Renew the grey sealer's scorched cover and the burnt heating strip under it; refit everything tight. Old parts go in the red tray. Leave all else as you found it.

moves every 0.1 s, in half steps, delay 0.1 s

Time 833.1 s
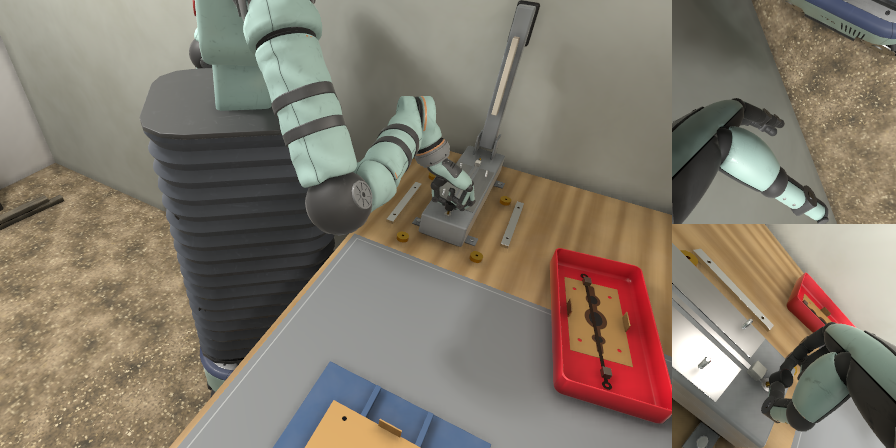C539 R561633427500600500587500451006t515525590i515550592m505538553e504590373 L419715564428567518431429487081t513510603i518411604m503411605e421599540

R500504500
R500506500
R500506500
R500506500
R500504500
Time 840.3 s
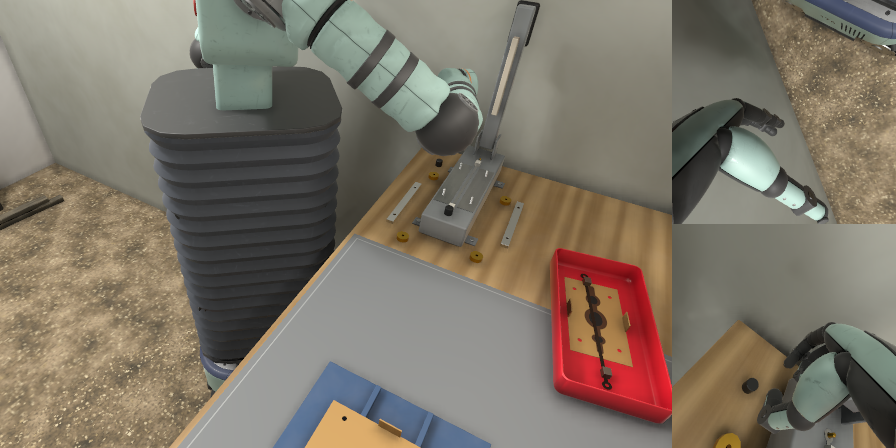C539 R570632493491599504553501585016t514519591i514560592m506536563e543573400 L419715564428567518431429488081t513510603i518411604m503411605e421599540

R501550508
R498534501502498499500
hold
hold
hold
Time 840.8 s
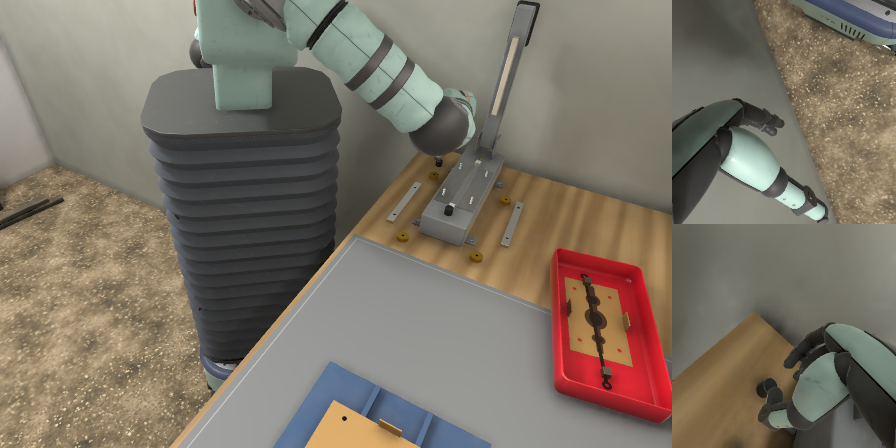C539 R571642496491599505548500588015t514520591i514559591m506536563e541577406 L419715564428567518431429487081t513510603i518411604m503411605e421599540

hold
hold
R497496497
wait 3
R500512500
R502528499
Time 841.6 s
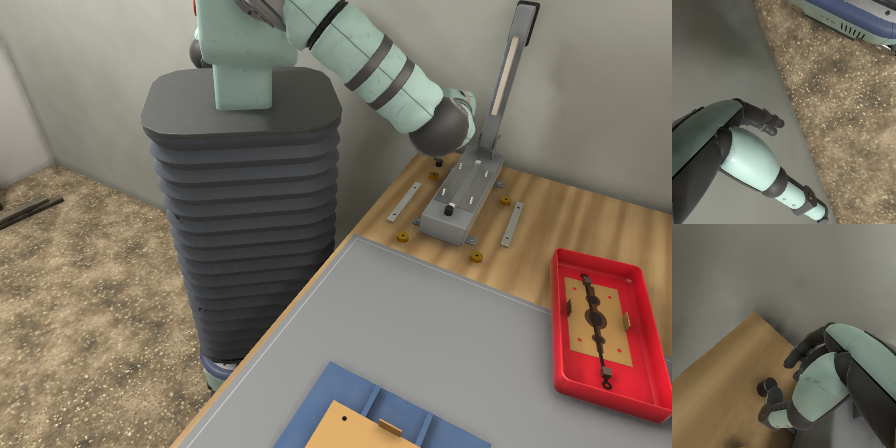C539 R570642495491599505548500588015t514520591i514559591m506536563e541577406 L419715564428567518431429487081t513510603i518411604m503411605e421599540

R499530498
R499524498
R497512499
hold
R499498498
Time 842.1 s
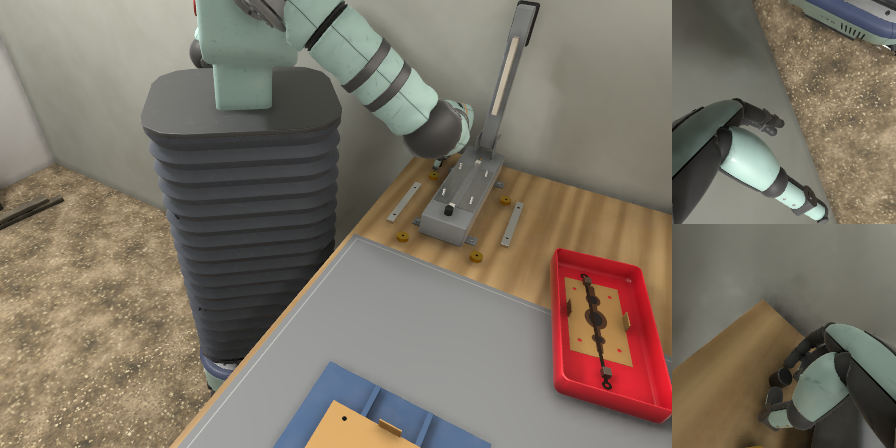C539 R571649495491599505548500588015t514520591i514559591m506536563e540579408 L419715564428567518431429487081t513510603i518411604m503411605e421599540

hold
Rt500501500i500498500
Rt501504500i501496500
Ri501496501
Ri501496501
Rt500502500i500495500
Rt500502500i500495500
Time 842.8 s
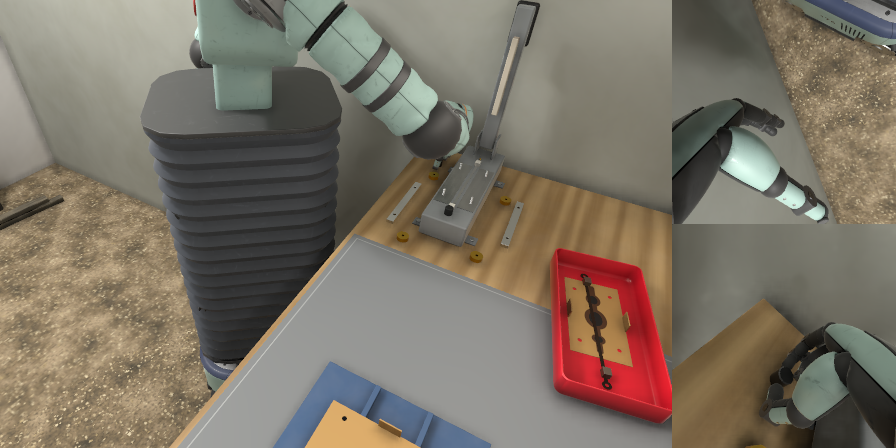C539 R571649495491599505548500588009t515524591i515555592m506536563e540579408 L419715564428567518431429487081t513510603i518411604m503411605e421599540

Rt500502500i500495500
Rt500499499i500499499
Rt500501499i501498498m500500498
Rt500504498i501496497m500500497
R500494500
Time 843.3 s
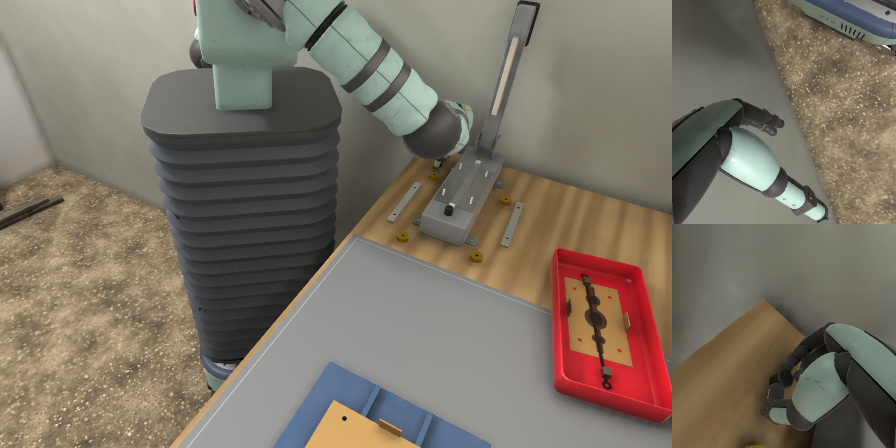C539 R571649495491599505548500588007t514524590i515551591m506536562e540579408 L419715564428567518431429487081t513510603i518411604m503411605e421599540

R500472500t501505498i501495498m500500497
R497446499m500500497
R499424498500502500500i500495499
R500412494500506500500t500503499i500496499m500500497
R501424483501518502500t500504499
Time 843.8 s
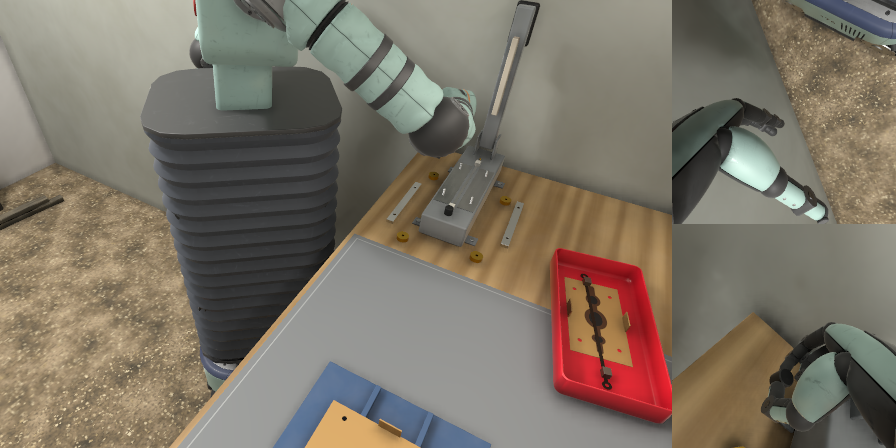C539 R571639495491599505549500587005t515525590i515551591m506536558e542576405 L419715564428567518431429487081t513510603i518411604m503411605e421599540

R504444473501532502500i501495497m500500497
R506468462500546500500t500505498i501494497
R507488451500556500500m500500498
R509496451500562500500t500506497i501493497m500501498e472528478
R513498456498562501500
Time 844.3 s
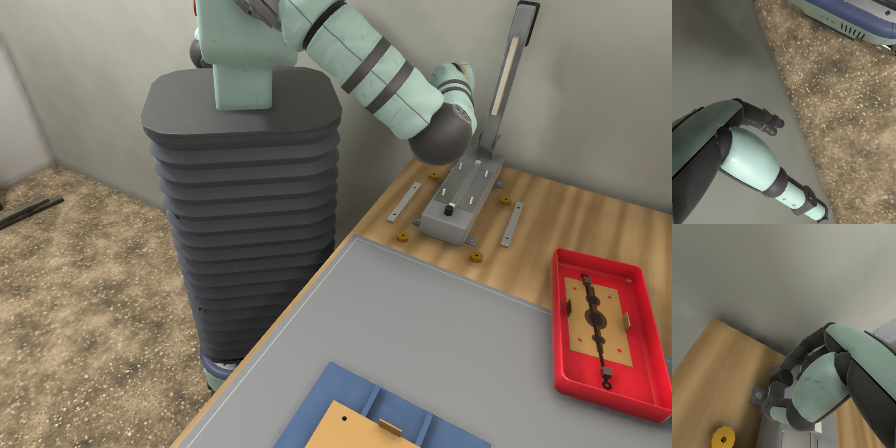C539 R572627487493599508575500566005t515525590i515550592m506536554e539576396 L419715564428567518431429487081t513510603i518411604m503411605e421599540

R518498465498562501500
R523500473500564500500
R528500482500564500500
R533500491497564499500
R538500500497564499500
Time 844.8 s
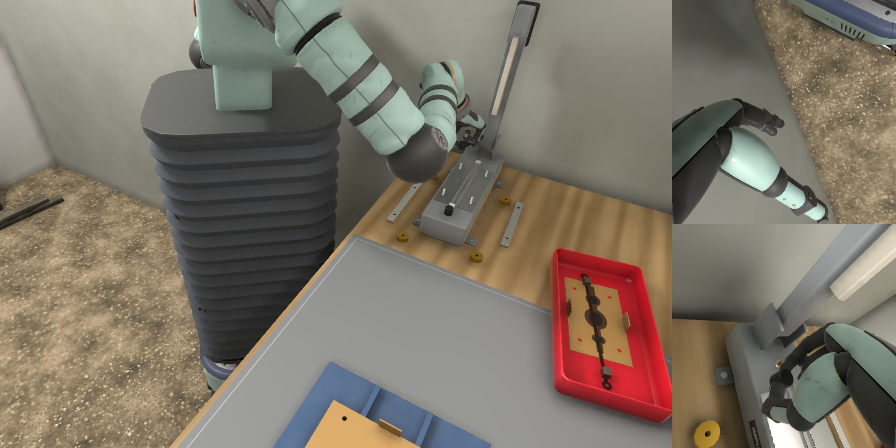C539 R578626478498599511599500512006t515525590i515550592m506537553e532585399 L419715564428567518431429487081t513510603i518411604m503411605e420599539

R540500506500564500500e493520580
R539502508500560500500e497510581
R535508510497552499500e498504577
R519520506497532499500e497502549
R505530503500512500500e498500520
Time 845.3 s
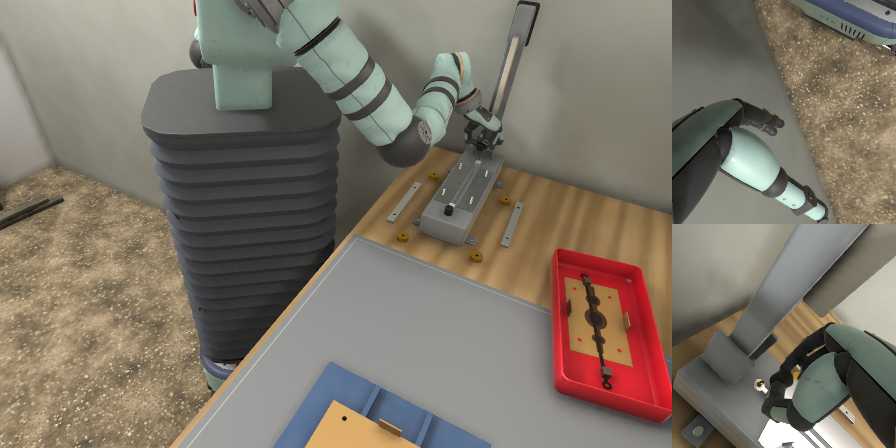C539 R589627479504599510590500457006t515525590i515550592m506537553e531589418 L419715564428567518431429487081t513510603i518411604m503411605e420599540

R500520500500504500500t501505498i501494497
Rt501503499i501496498
Rm500500501
Rm500500502
Rt500503499m500500503
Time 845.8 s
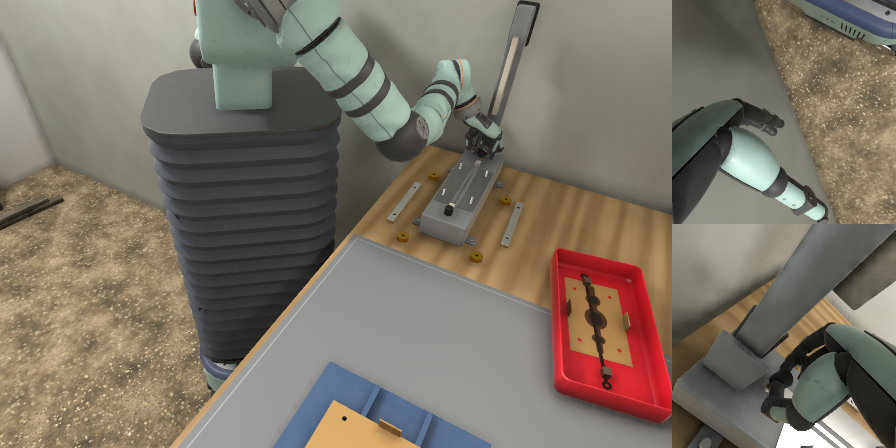C539 R590632479505599509587500451006t515525590i515550592m506537553e530589421 L419715564428567518431429487081t513510603i518411604m503411605e421599540

R499502498
R501504497
R501504497
R499504498
R499506498
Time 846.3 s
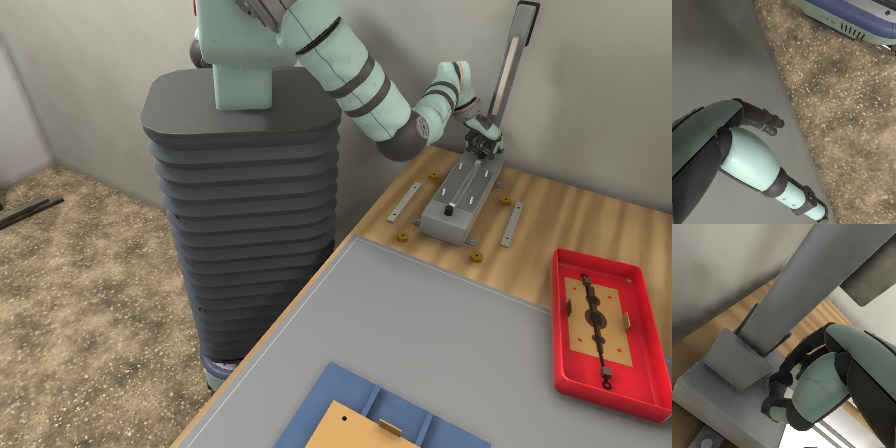C539 R590633479505599509587500451006t515525590i515550592m506537556e530589421 L419715564428567518431429487081t513510603i518411604m503411605e421599540

R499506498
R497504499
R497502499
hold
hold
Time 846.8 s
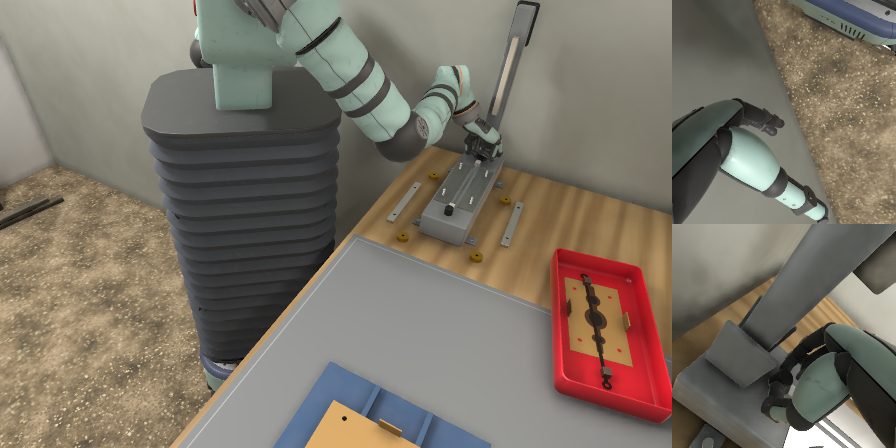C539 R590635479505599509587500451006t515525590i515550592m506537556e530589421 L419715564428567518431429487081t513510603i518411604m503411605e421599540

R500498500
hold
hold
Rt500502500i500497499
Rt500501500i500499500
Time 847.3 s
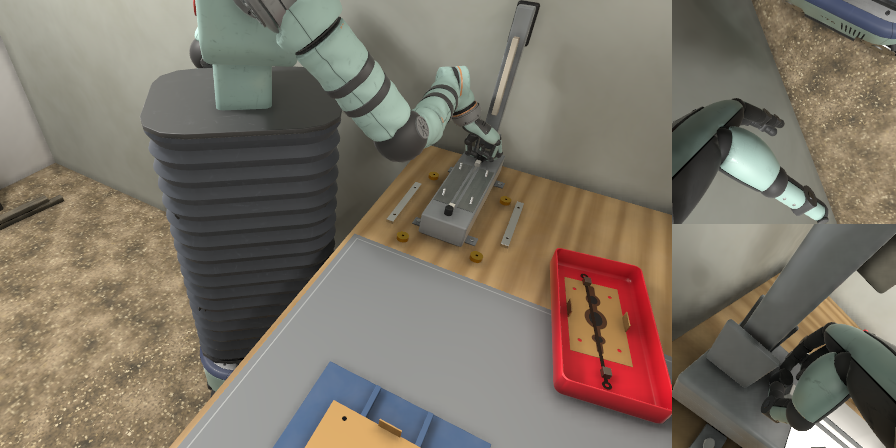C539 R590635479505599509587500451006t515525590i515550592m506537556e530589421 L419715564428567518431429487081t513510603i518411604m503411605e421599540

Rt500499500i500501500
Rt500499500
Rt500498500i500502500
Rt500497500i500503500
hold
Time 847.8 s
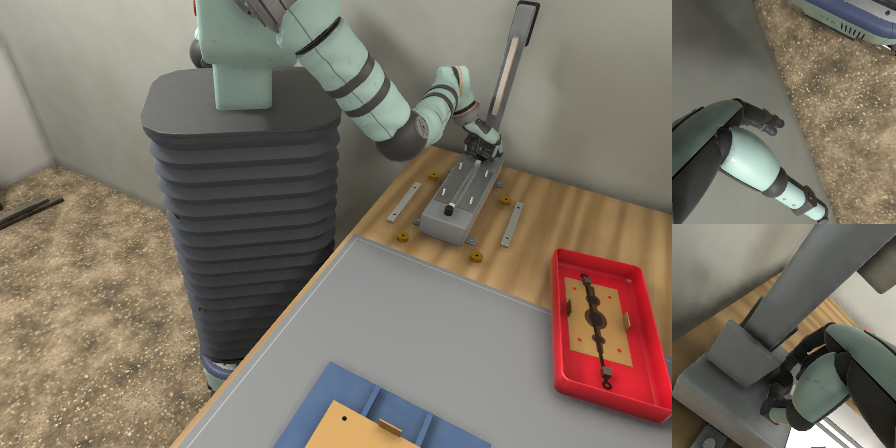C539 R590635479505599509587500451009t515523591i515552592m506537556e530589421 L419715564428567518431429487081t513510603i518411604m503411605e421599540

Rt500499500i500503500m500500502
R497496499t500501500m500499504
R497490499m500500505
R499484498i499500500m500500504
R497480497
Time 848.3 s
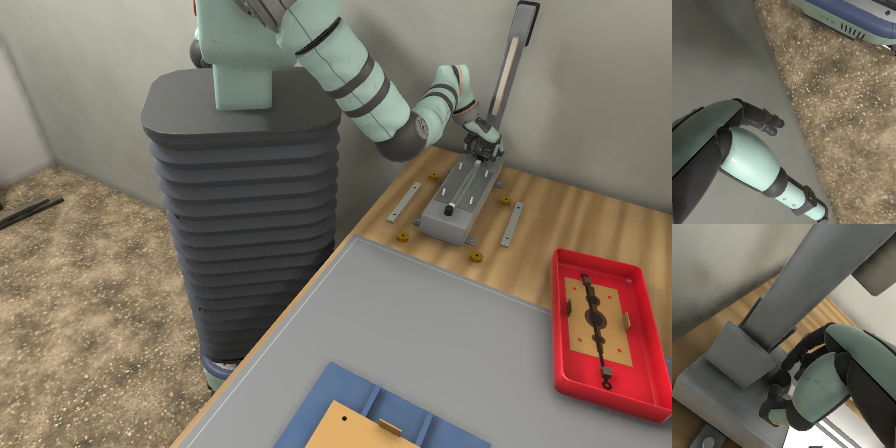C539 R590634479505599509587500451011t515522591i515556592m506537560e530589421 L419715564428567518431429487081t513510603i518411604m503411605e421599540

R497480497m500500502
R497488497
hold
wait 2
Rt500505500i501494500
hold
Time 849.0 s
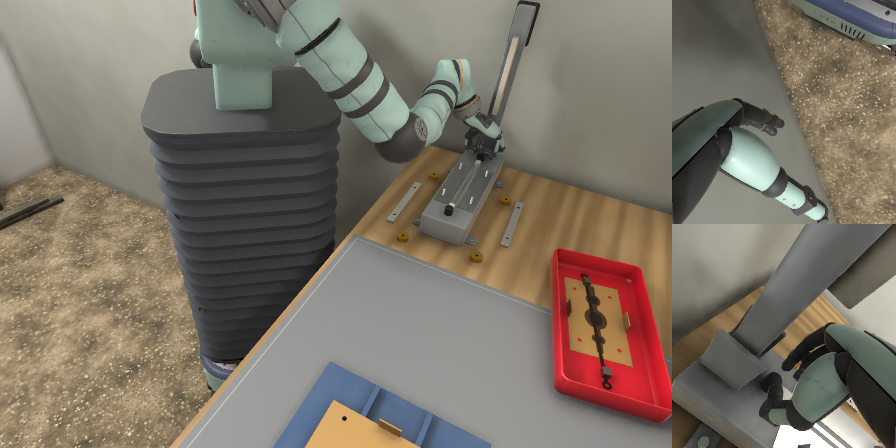C539 R590631479505599509587500451011t515523591i514555592m506537562e530590421 L419715564428567518431429487081t513510603i518411604m503411605e421599540

Ri501494500
Ri501494500
Rt500501500i501494500
Rt500502500i501494499
Rt500503500
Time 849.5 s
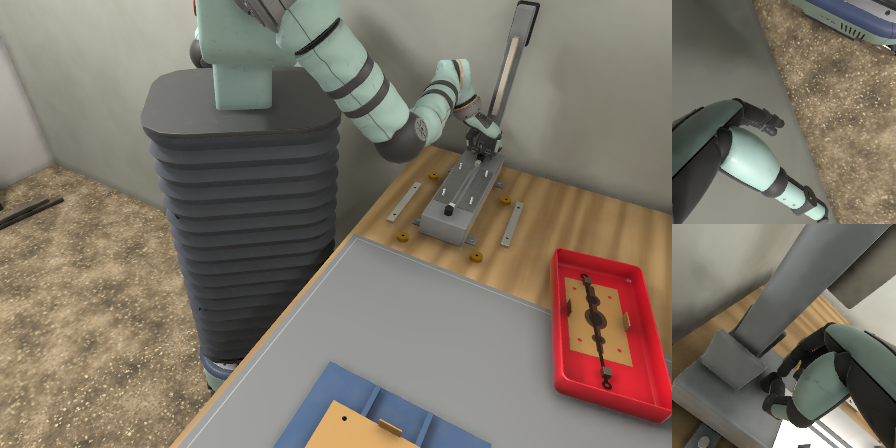C539 R590631479505599509587500451001t515528591i516545592m506537562e530590421 L419715564428567518431429487081t513510603i518411604m503411605e421599540

Rt500504499
R499498498t500505500
R499502498t500505500
R500508500t500504500
R500512500t500500499
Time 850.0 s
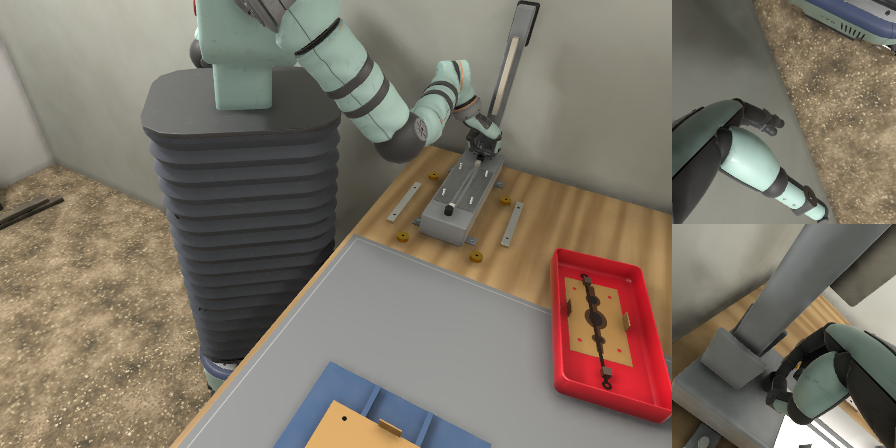C539 R590632479505599509587500451000t515533591i516543592m506537562e530590421 L419715564428567518431429487081t513510603i518411604m503411605e421599540

R499516498t501505497i501494496m500500499
R499522498t503516489i503484488m500500497
R499522498t505525480i505477479
Rt506527477i506476476m500500497
R501514497m500500497
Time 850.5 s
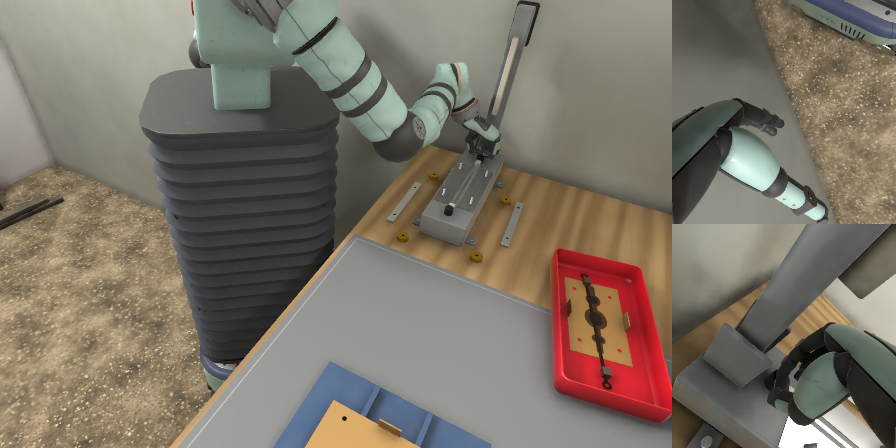C539 R590633479506599509587499451000t514535589i517542590m506537559e530590421 L419715564428567518431429487081t513510603i518411604m503411605e421599540

R501506497e504498494
R501496497m500500497
R501488496t507526476i507475475
R501482497t507526475i507475474m500500498
R499482498t507526474i507475473m500500498
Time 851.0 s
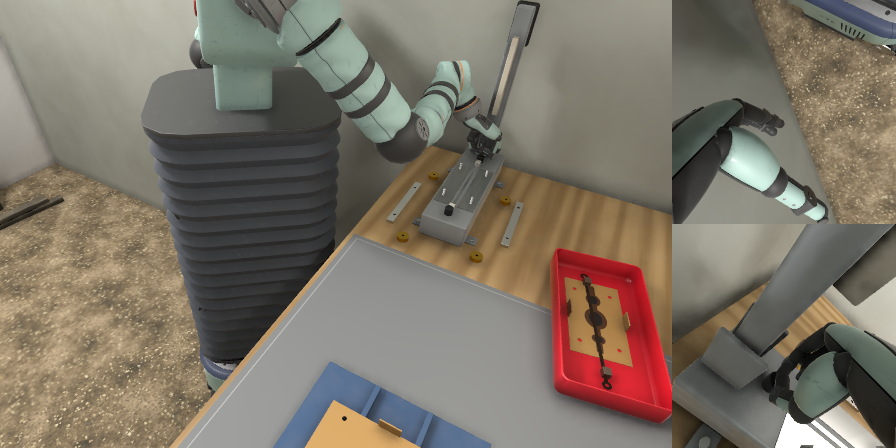C539 R590632479505599509587500451000t514536590i516543591m506537556e530590421 L419715564428567518431429488081t513510603i518411604m503411605e420599540

R497486499t507526475i507475474m500500498
R498492501t507525476i507475475m500500498
Rt506524478i506476477m500501499
Rt506522481i506478480
Rt505520483i505480482m500501499
R499496498t503514489i503486489m500500498
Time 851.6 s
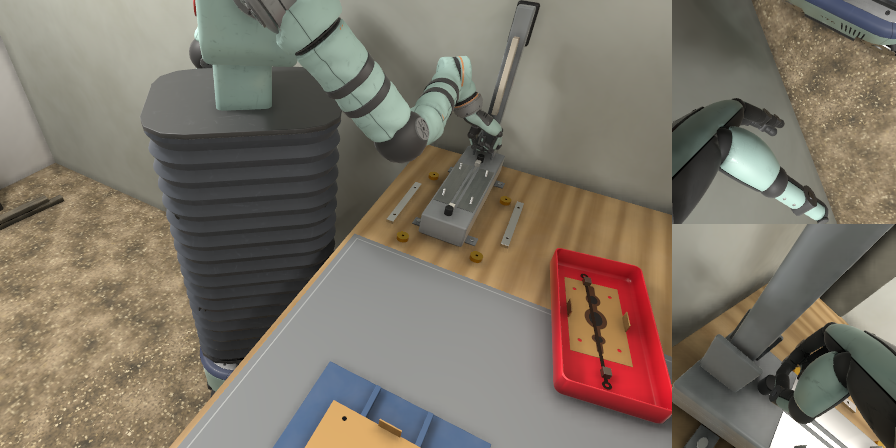C539 R590630479505599509587500451000t514536590i516542591m506538553e530589421 L419715564428567518431429487081t513510603i518411604m503411605e420599540

Rt503512491i503488491m500500498
Rt503511491i503489491m500500498
Rt503510491i503490491m500501498
Rt502507494i503493494m500501498
R499504498t501502497i502498498m500501498
R499514498t501499499i501502500m499500500
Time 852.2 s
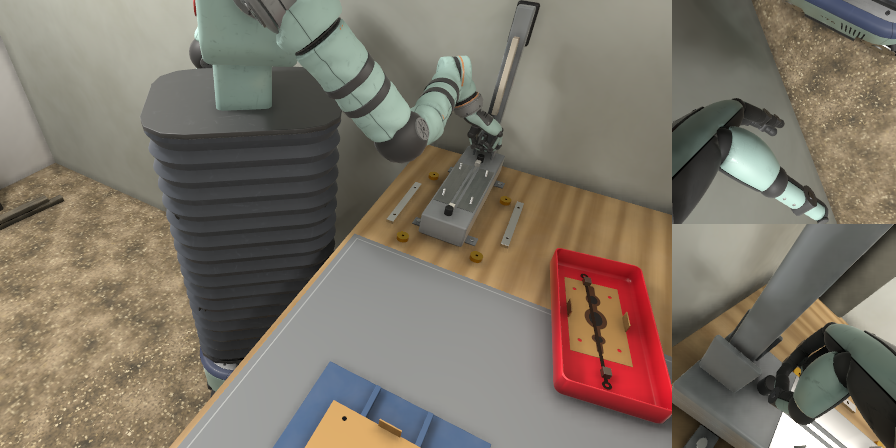C539 R590630479505599509587500451000t514535589i516542590m506539550e530589421 L419715564428567518431429487081t513510603i518411604m503411605e420599540

R499520498t500498500m500499503
R497520499t500499500m500498505
R497516499t500501499i500499499m500498505
R497520499t503514492i503488492m500499504
R497522499t505523482i505479482
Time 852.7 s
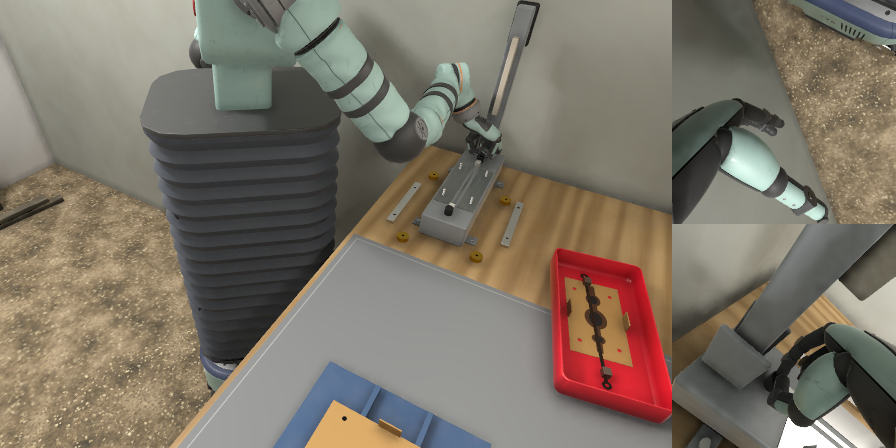C539 R590633479506599509587499451000t514533588i517544589m506537554e530590421 L419715564428567518431429487081t513510603i518411604m503411605e421599540

R499520498t507527478i506477478m500501500
R501512497t507527479i507476479m500501498
R501504496
R501494496t501498503i500501503m500499508
R501484496t501502500i500498500m500499508e504496494
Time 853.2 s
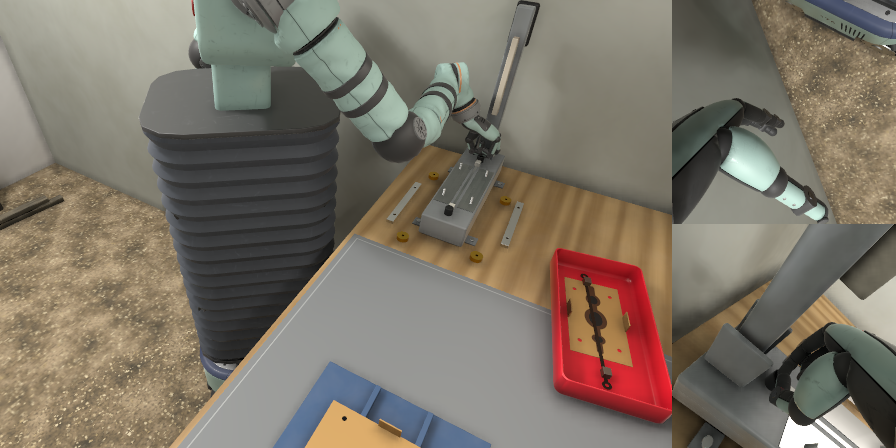C539 R590633479506599509587500451000t514536588i516543590m506538554e530590421 L419715564428567518431429487081t513510603i518411604m503411605e421599540

R499480498t504516489i503487490m500500505
R499484498t506526478i506478479m500500498
R497488499t507528474i507475475
R498492501m500500497
R500496500t508527473i507475474m500500497
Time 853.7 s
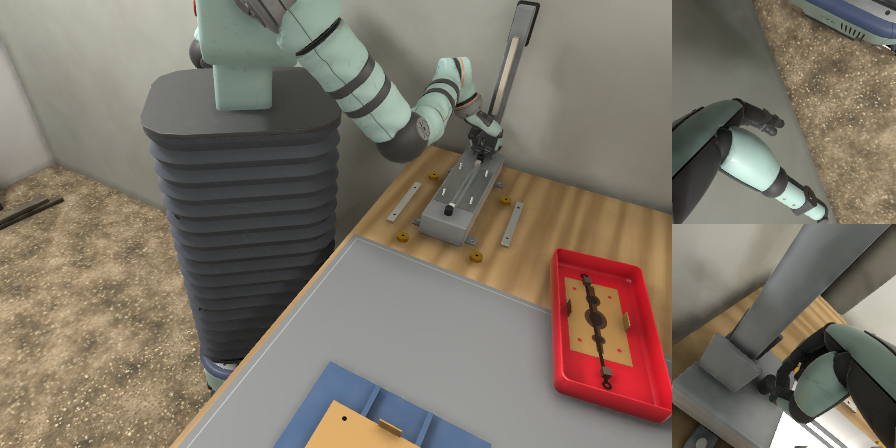C539 R590630478505599509587500451000t514537590i516543591m506536559e530589420 L419715564428567518431429487081t513510603i518411604m503411605e420599540

Rt508526474i507475474
Rt506522479i506478479m500500497
Rt505519483i505481483
Rt504516486i504484487m500500498
Rt504513489i504487490m500500498
Rt503510491i503490492m500500498
R499492498t502508493i503492494
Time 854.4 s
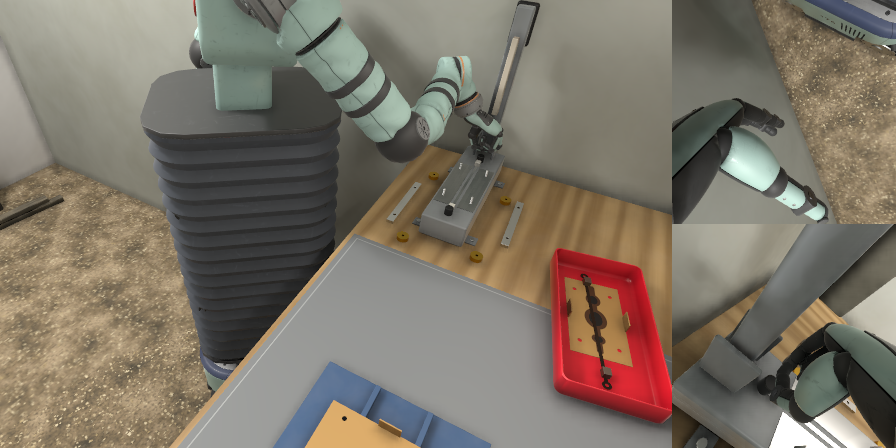C539 R590630479505599509587500451000t514537590i516543591m506537553e531589421 L419715564428567518431429487081t513510603i518411604m503411605e420599540

R499472498t501500496i501500497m500500501
R494456489500502500500t500487501i500513501m500500505
R480462460500510500500t499478501i498522502m499500509
R468476429501518502500i498519503
R461490408499524503500t500489500i499510500m500500505e448536456
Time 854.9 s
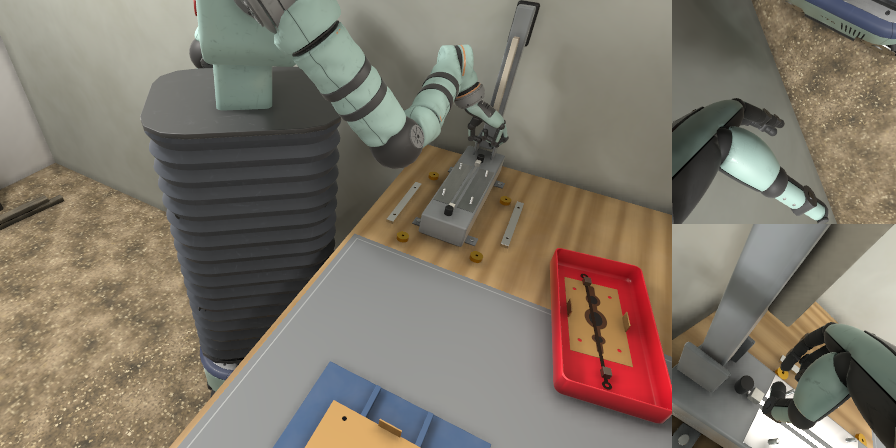C539 R587623473505599509585501447013t513522590i515558592m505536559e528591419 L419715564428567518431429488081t513510603i518411604m503411605e420599540

R457498396498528501500t500497500i499502500e441536454
R453502391499530503500m500500501e431536458
R453502391497530503500t500501500i499499500e428532461
R454502393497530503500i500499500e429526465
R454504393497530503500t500501500i500499500e430520466
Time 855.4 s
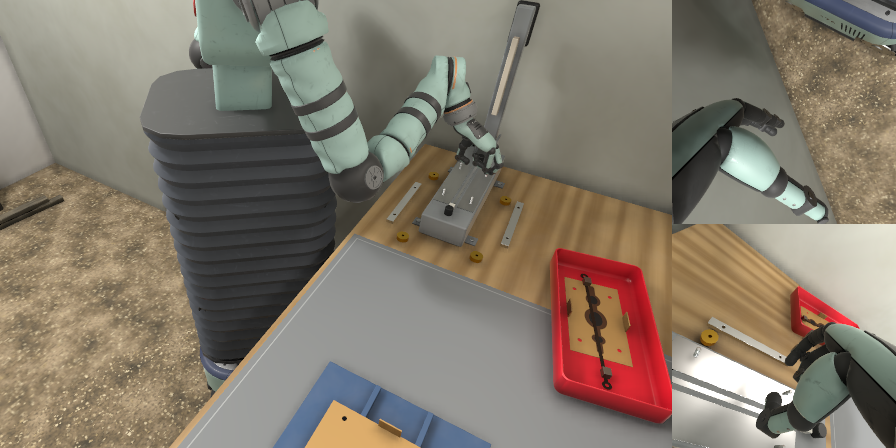C539 R575622445505600508568502427021t513516590i514563592m505536562e511601407 L419715564428567518431429487081t513510603i518411604m503411605e420599539

R454504393497528503500i500499500e423520477
R454502393499528503500i500499500
R454502393499530503500t500501501
R454502393496530501500i500499500
R454502393497530503500t501501500e442498466
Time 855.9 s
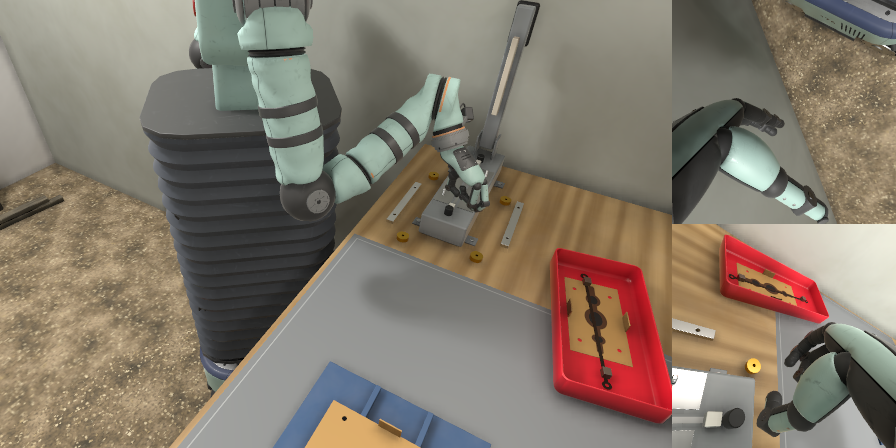C539 R563623416505600506547503412019t513517591i514562592m505536562e492605399 L419715564428567518431429487081t513510603i518411604m503411605e420599540

R455502395497530503500
R455502395497530503500
R454502393499528503500e451488466
R454502393499528503500e455484460
R456502394497530503500e458484463
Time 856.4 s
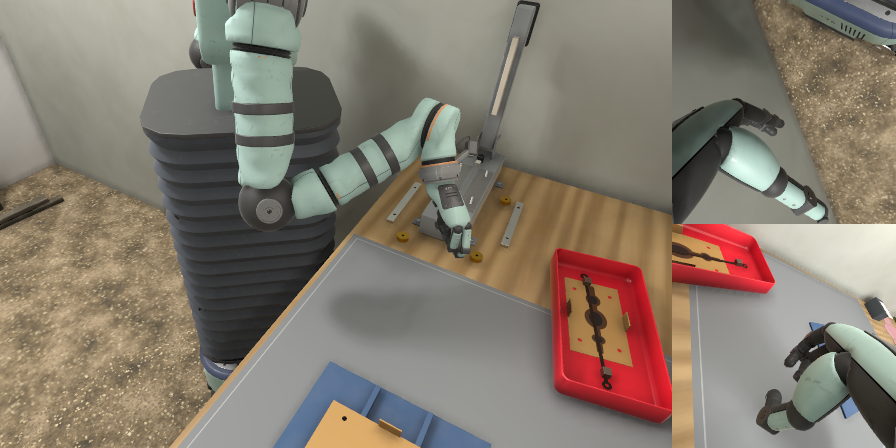C539 R550624387504600504521503402018t514518590i514561592m505536562e477603390 L419715564428567518431429487081t513510603i518411604m503411605e421599540

R456502394497530503500e461482466
R455500395499528503500e464480468
R455500397499528503500e466478467
R457502396497528503500e473478469
R457500396496528501500e477476468
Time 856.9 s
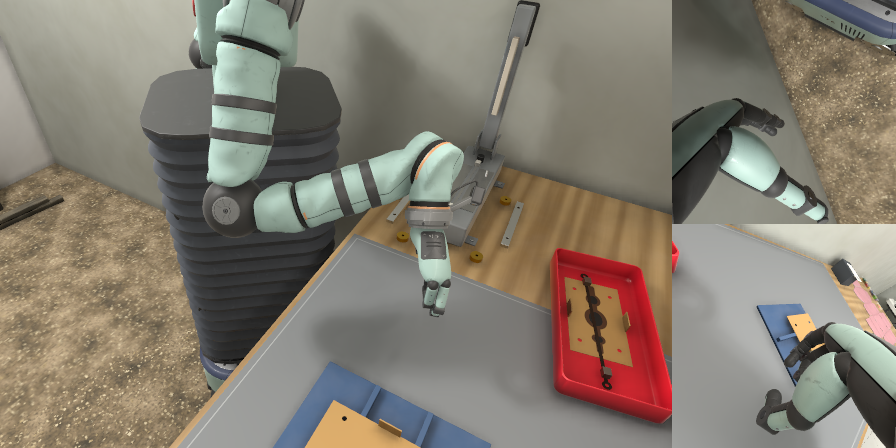C539 R538625358503600502494503400018t514518590i514561592m505536562e466598380 L419715564428567518431429487081t513510603i518411604m503411605e420599540

R457500396498528501500e479476467
R455500397499528503500e485476469
R455500397497528503500e492474469
R457500396497528503500e496472468
R458502400499528503500e502472468
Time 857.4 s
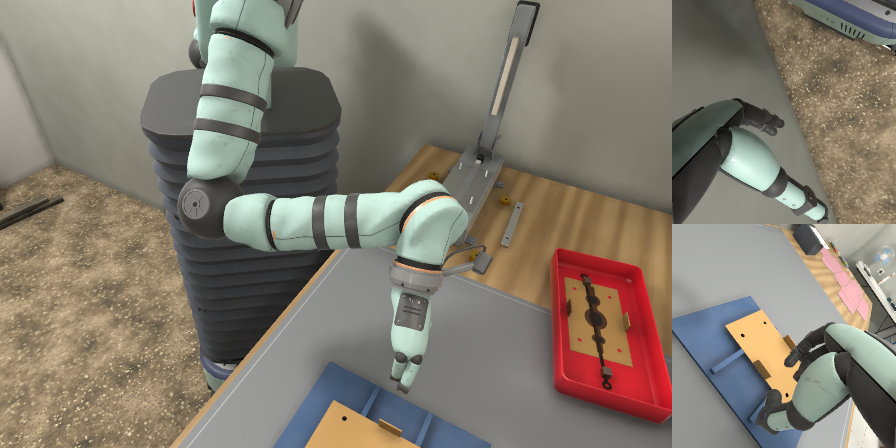C539 R525626329501600501468501405018t514518590i514561592m505536562e461591371 L419715564428567518431429487081t513510603i518411604m503411605e420599540

R462508411499526503500e503476470
R470514428496520501500
R484526459498510501500
R496530489
R501518502498500501500
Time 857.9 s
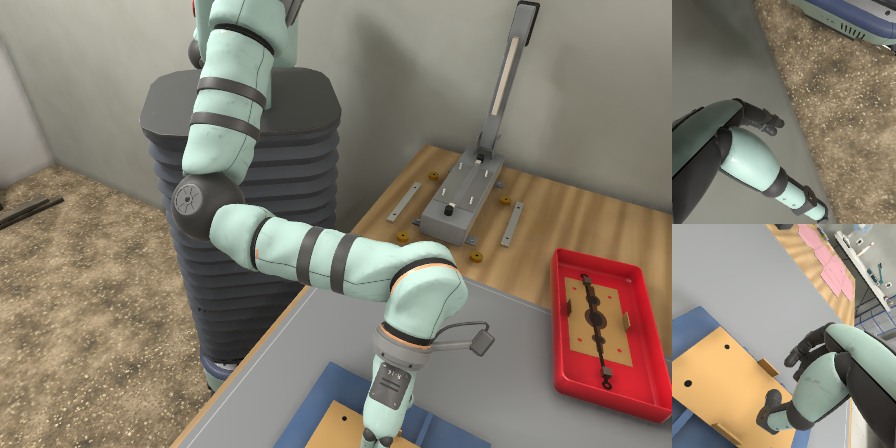C539 R517631310500600501452501412018t514518590i514561592m505536562e462586364 L419715564428567518431429487081t513510603i518411604m503411605e420599539

hold
hold
hold
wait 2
R503498503
R504498505
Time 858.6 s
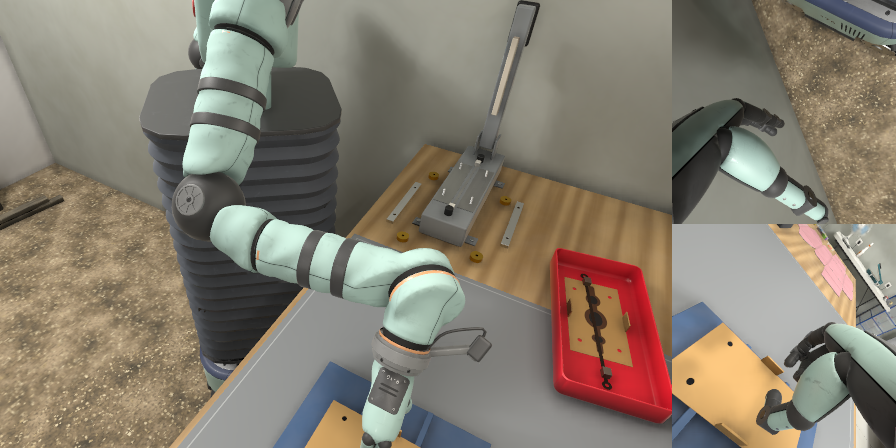C539 R517633310500600500452500412018t514518590i514561592m505536562e462586365 L419715564428567518431429487081t513510603i518411604m503411605e420599539

hold
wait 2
Rt500499502i500502501m500500501
Rt500490509i499515505m499504512
Rt500474511i501533504m498526531
Rt499461503i504542497m498551532
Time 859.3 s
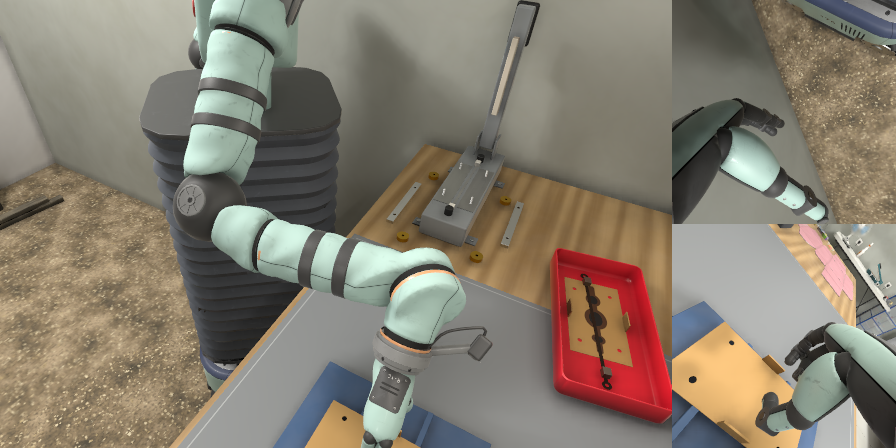C539 R518633311500600500452500412028t514513596i513570596m504538570e462586365 L419715564428567518431429487081t513510603i518411604m503411605e420599539

Rt498461491m499563518
Ri504518493m500553499
Rt500488491
hold
Ri500501500m500502499
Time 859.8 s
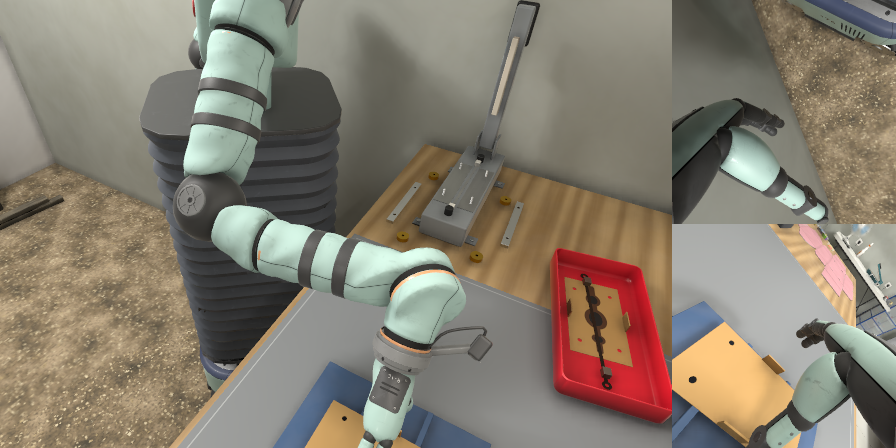C539 R518633311500600500452500412080t513470591i518609590m503608592e462586365 L419715564428567518431429487081t513510603i518411604m503411605e420599539

R499510503t500506505i500495505m500493506
R495530504t499511508i500489508m500489508
R497538503t500509507i500496502m500498500
R499534503t500520509i499487505m500493501
R501520502t500498499i500497503m500497503
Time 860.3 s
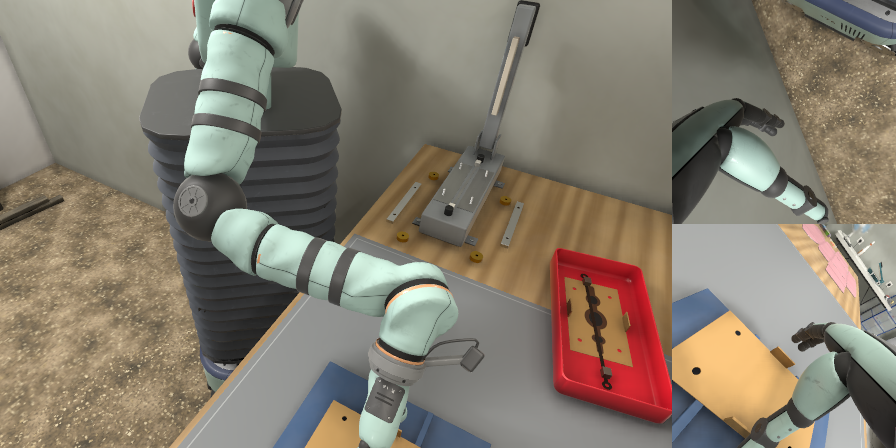C539 R517640311500600500452500412080t513481599i518601596m504602596e462587366 L419715564428567518431429487081t513510603i518411604m503411605e420599539

R501506502t500495497i500500501m500498503
Rt500493497i500501501m500499503
Rt500500501m500499501
Rt501517506i500487505m500492502
Rt500502501i500496503m500495503
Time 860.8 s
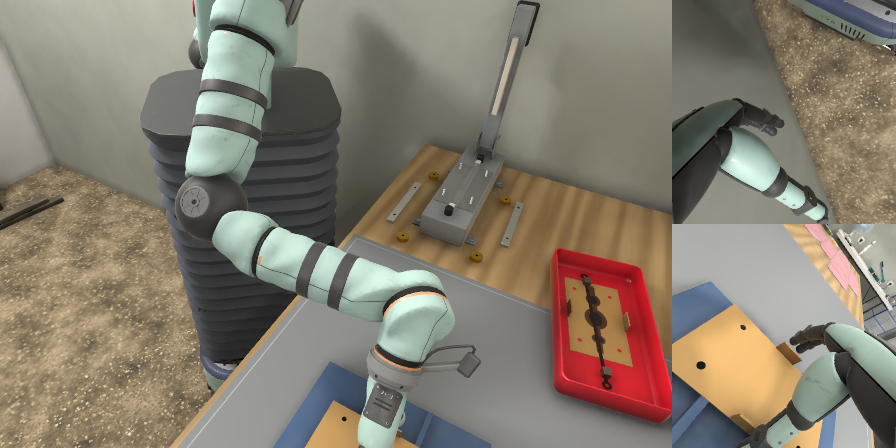C539 R517642311500600500452500412080t513480598i518598599m504599600e463587366 L419715564428567518431429487081t513510603i518411604m503411605e420599539

Rt500502501i500497502m500496503
Ri500500501m500498502
Ri500496503m500496503
Rt500502501m500495502
Rt500504502i500495502m500495501
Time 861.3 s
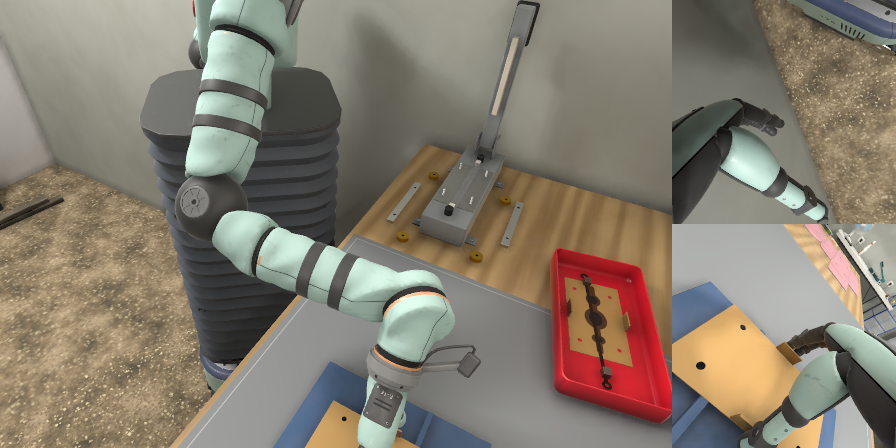C539 R517642311500600500452500412080t513484601i518592603m504592604e462587366 L419715564428567518431429487081t513510603i518411604m503411605e420599539

Rt500505503i500495502m500495501
Rt500499500i500501500m500495500
Rt500502501i501500500m500499501
Rt500510502i500496501m500498500
Rt500517504i500491503m500496501
